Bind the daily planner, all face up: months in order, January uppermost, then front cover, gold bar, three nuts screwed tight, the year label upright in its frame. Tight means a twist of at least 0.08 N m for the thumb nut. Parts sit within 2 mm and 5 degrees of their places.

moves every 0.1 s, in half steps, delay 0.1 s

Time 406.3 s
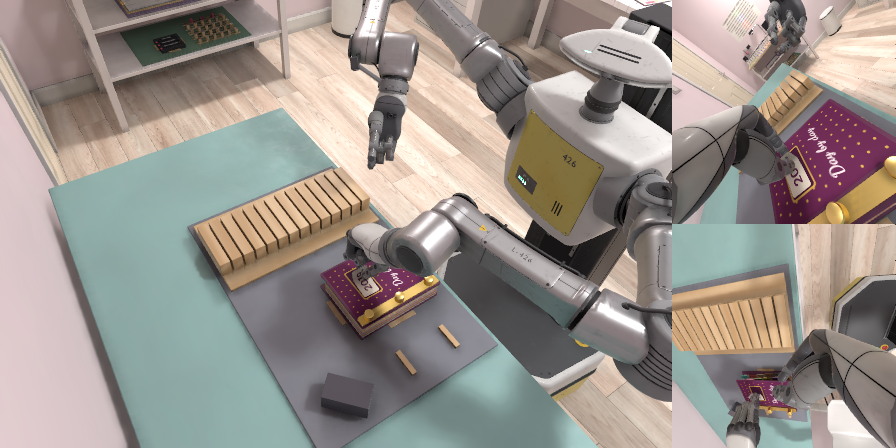C548 R515674449479517404504598517000t517539634i517563635m507547580r489543571e536630576 L510695394481598498549508413000t517458633i517439636m507452568r488453560e607652331

L507502495513500511500e520516486
L507502493517500513500e524522483
L505502494515500511500e523524484
L505502497513500508500
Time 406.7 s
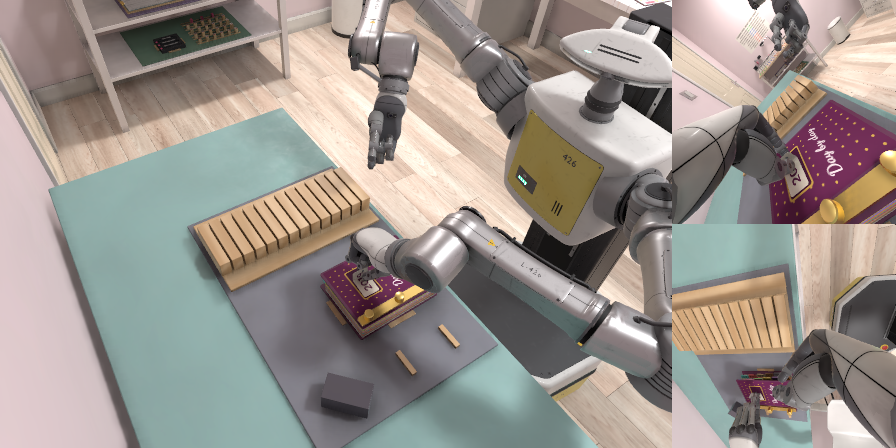C548 R515674449479517404504598517000t517539634i517563635m507547580r489543571e536630576 L510696393473596508548520415000t517458633i517439636m507452568r488453560e611655328

hold
hold
hold
hold
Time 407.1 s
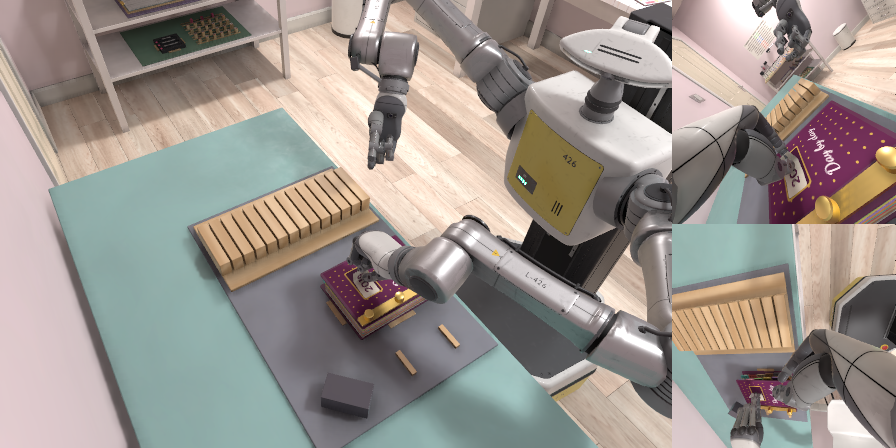C548 R515674449479517404504598517000t517539634i517563635m507547580r489543571e536630576 L511696393471595512548525416000t517458633i517439636m507452568r488453560e613657326

hold
hold
hold
hold
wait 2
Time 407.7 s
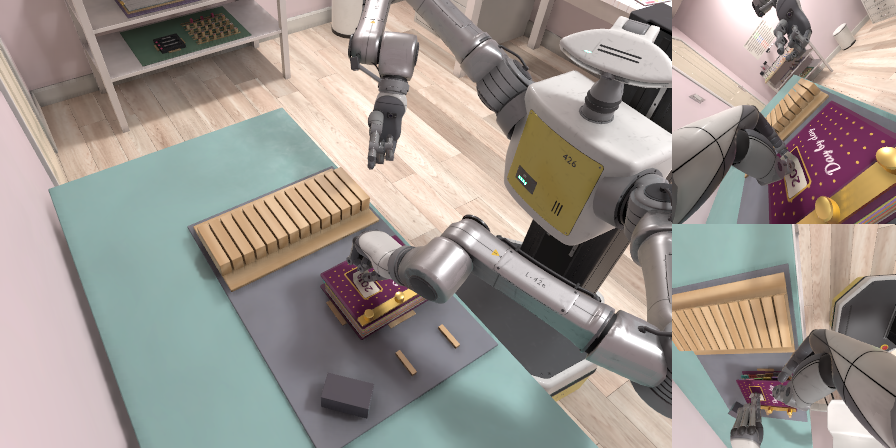C548 R515674449479517404504598517000t517539634i517563635m507547580r489543571e536630576 L511696393471595512548525416000t517458633i517439636m507452568r488453560e613657326

hold
L501500502
L500500503i499500500
L500498503
hold
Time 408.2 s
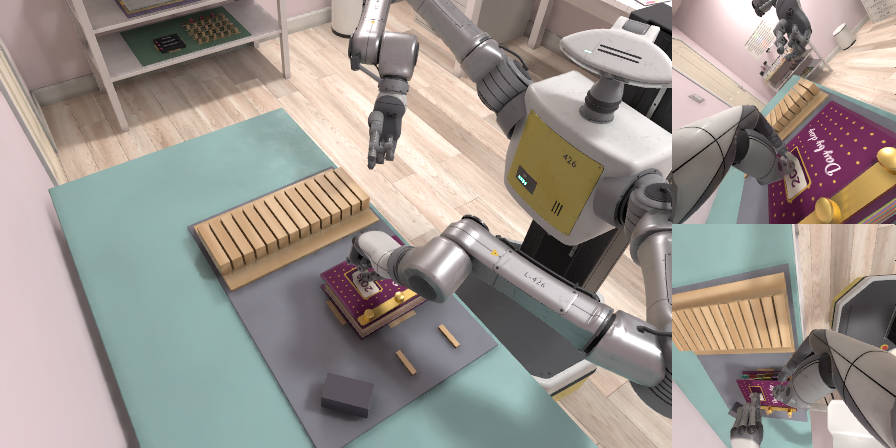C548 R515674449479517404504598517000t517539634i517563635m507547580r489543571e536630576 L510696394471595512548525416000t517458633i517439636m507452568r488453560e613657326

L501498502
hold
hold
Lt500500499
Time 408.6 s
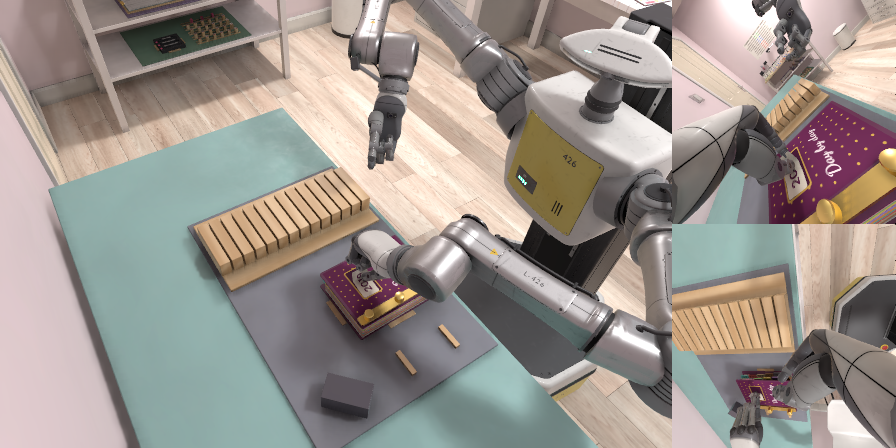C548 R515674449479517404504598517000t517539634i517563635m507547580r489543571e536630576 L510696394471595512548525416000t517458633i517439636m507452568r488453560e613657326

hold
hold
hold
L501498502497500500500
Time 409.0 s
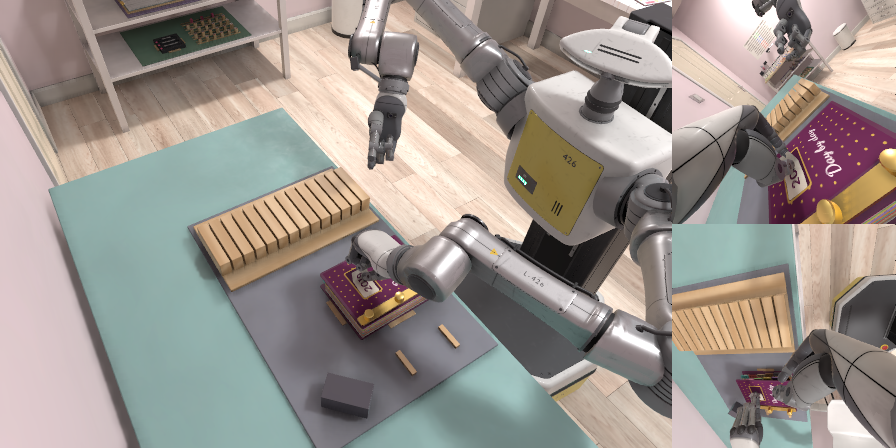C548 R515674449479517404504598517000t517539634i517563635m507547580r489543571e536630576 L510696394471595512548525416000t517458633i517439636m507452568r488453560e613657327

L501496502492500496500
L501494502489500491500
L501494502485500489500
L501494504485500489500
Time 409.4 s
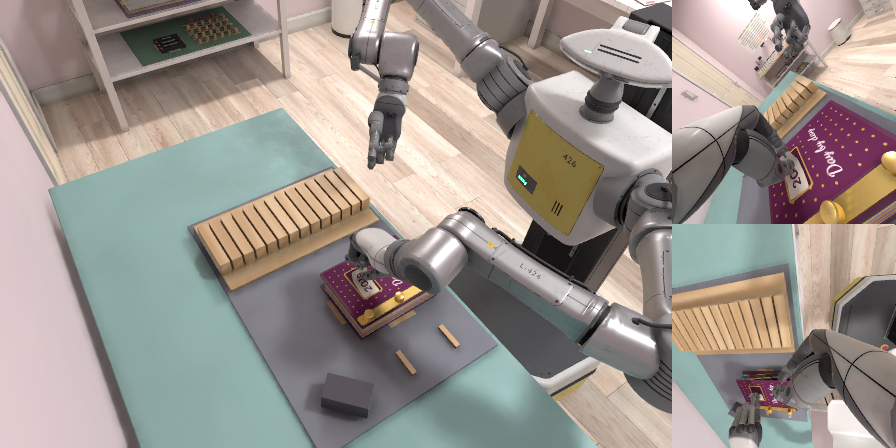C548 R515674449479517404504598517000t517539634i517563635m507547580r489543571e536630576 L510696394475597506548517414000t517458633i517439636m507452568r488453560e611655328

L499496506482500488500
L498496504482500488500
L499496506483500487500
L499496506483500487500
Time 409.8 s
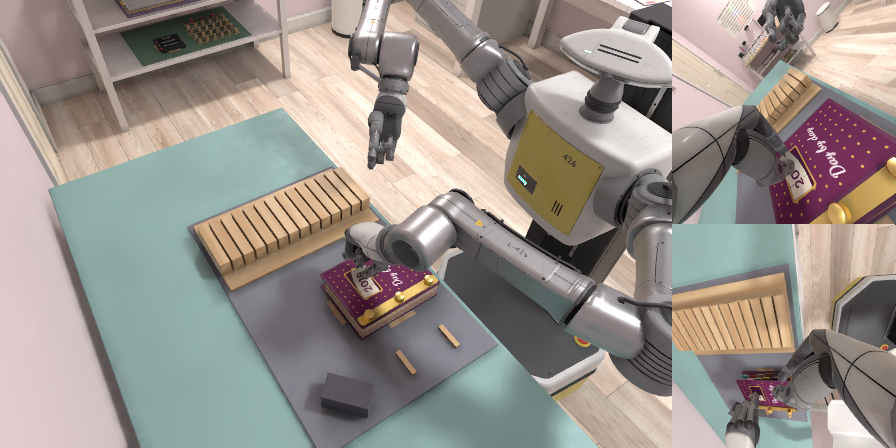C548 R515674449479517404504598517000t517539634i517563635m507547580r489543571e536630576 L510695394484599494549502413000t517458633i517439636m507452568r488453560e605650332

L499496506482500488500i500500499
L499494506482500488500e471474528
L499494506485500489500
L500492503486500490500t500499500i501505499m500501512r501503510
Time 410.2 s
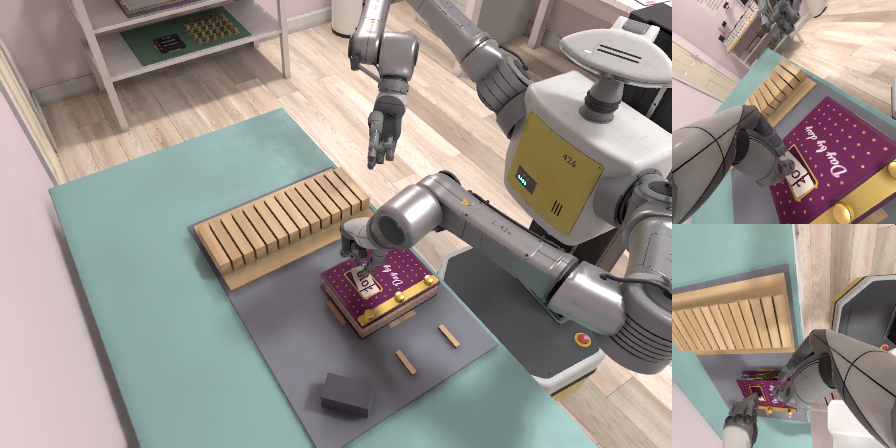C548 R515674449479517404504598517000t517539634i517563635m507547580r489543571e536630576 L510695395493598481549487414000t517458633i517440635m507452568r488453560e599645337

L500490503488500494500t501489496i503515494m500501509r501503508
L501490502492500496500t502478491i505525489m500500503r500501503
L503492500495500496500t502477490i504522489m500500497r500500497
Lt502479491i504519491m500500497
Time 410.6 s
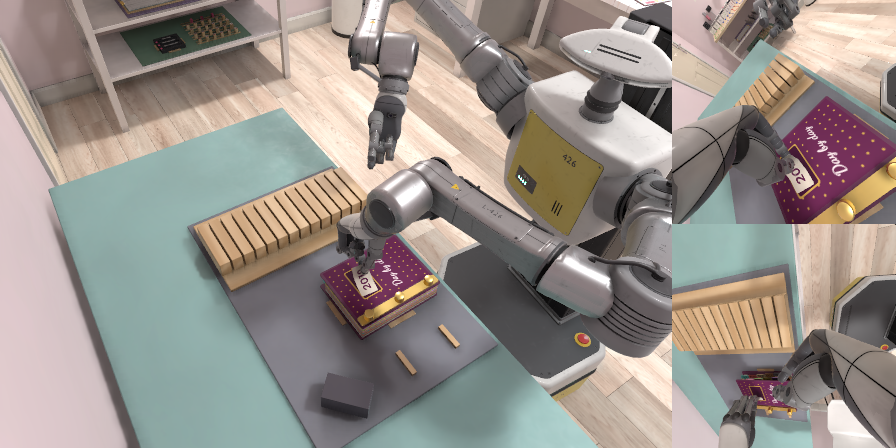C548 R515674449479517404504598517000t517539634i517563635m507547580r489543571e536630576 L509693395498597474548478415000t518456632i518445633m507453575r489456567e596642341

Lt501483493i503515493m500500497r500499497
Lt501489496i502510496m500500497r500499497
Lt500493498i501506498m500500497r500499497
Lt500497499i501503499m500500497r500499498
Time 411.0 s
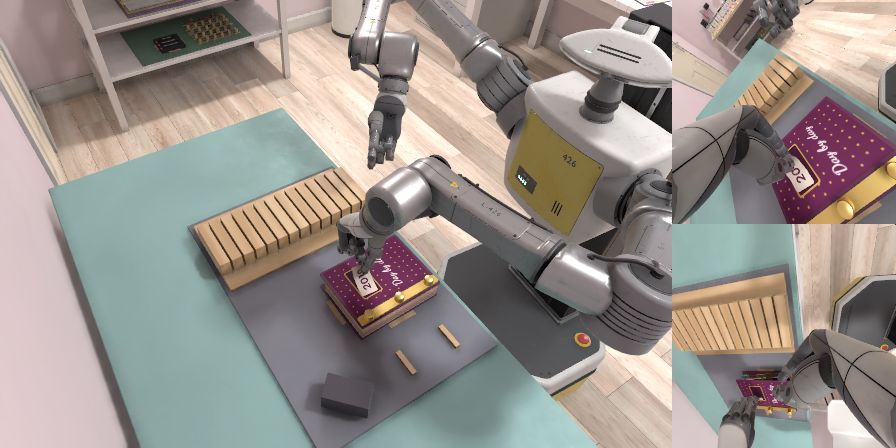C548 R515674449479517404504598517000t517539634i517563635m507547580r489543571e536630576 L509693395498596474548477415000t518456632i518445634m507453571r489455563e595642342

Lt500499500i500501500r500499498
Lt499501500i499498500m500499499r500499500
L502498499500498500500t499502500i499497500m500500502r500501502
L502498499500496500500i499497501m500500503r500501504
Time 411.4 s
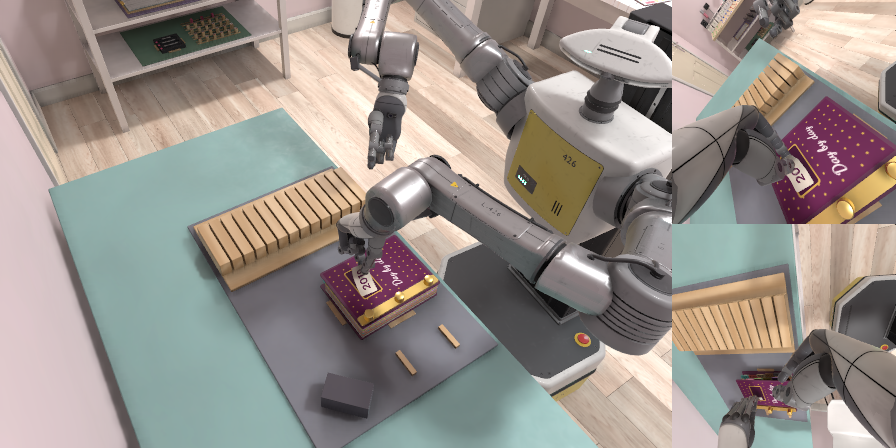C548 R515674449479517404504598517000t517539634i517563635m507547580r489543571e536630576 L509693395499596474548478415000t517458633i518443634m507452569r489454561e595642342

L502496499500492500500i500500501m500501504r500501504
L503494498500490500500t500495499i501506498
L503494498500490500500t500502501i500497500m500500507r500502507
L503494498500490500500i499494501r500501506
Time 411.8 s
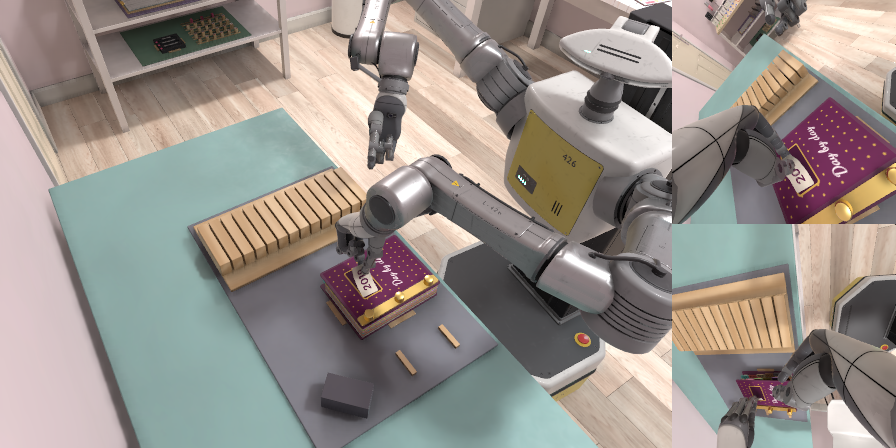C548 R515674449479517404504598517000t517539634i517563635m507547580r489543571e536630576 L510693395500596474553477418000t517458633i518444634m507453574r489455566e596641342

L503494498500492500500t499504502i499493502m500500505
L503496498500494500500t500502501i499496501r500500501
hold
hold
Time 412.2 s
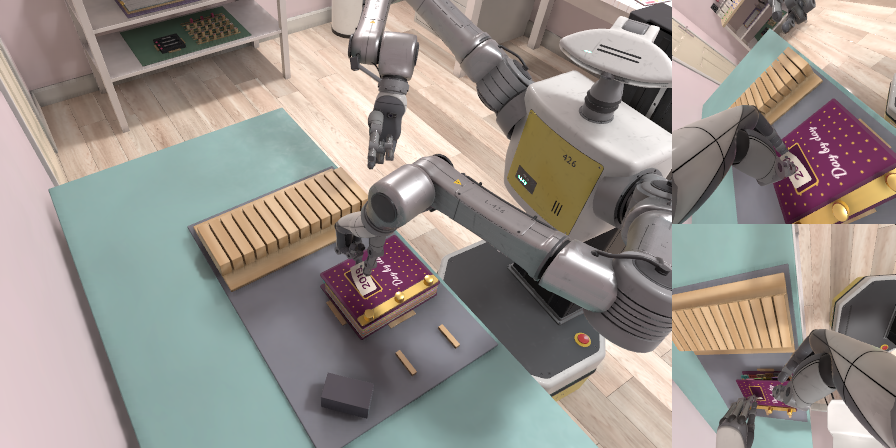C548 R515674449479517404504598517000t517539634i517563635m507547580r489543571e536630576 L510692394502596474557477421001t517461635i517436636m507453580r489456571e596640342

hold
hold
Li500501500
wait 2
L503500500500498500500i500501500
